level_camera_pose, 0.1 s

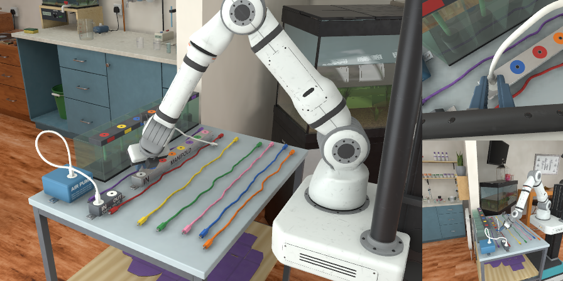R -200 604 1126, -32 76 56, 86 -1 51, 14. Camera 671, 1 42 91, 100 -2 0
R450651532468576556586499551014

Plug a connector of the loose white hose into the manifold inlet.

R450652532467576557586499551000
